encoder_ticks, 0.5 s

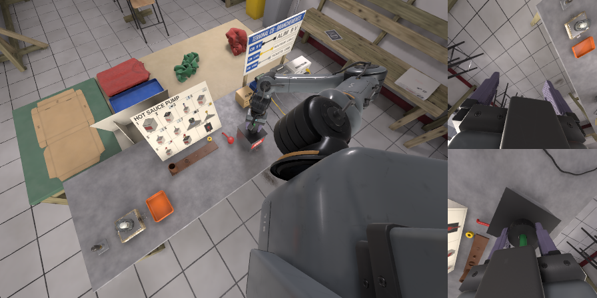R joints 109 134 -133 116 -69 -24 167, 104 -544 971, 0 0 -100, -100 8 0, 54. L joints -28 130 30 117 -69 28 142, 423 358 1284, 0 0 -100, 0 -100 0, 94. Torso joints 767. Base. Head -79 66. Camera 171 -59 1717, 8 -40 -91, -98 -19 0
3287,3574,533,3364,1268,1771,3944,54,1724,3524,2388,3376,1266,2366,3664,94,767,0,0,2048,1148,2796

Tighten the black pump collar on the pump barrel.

3276,3567,532,3365,1278,1776,3890,66,1724,3524,2389,3376,1266,2366,3664,94,767,0,0,2048,1148,2796
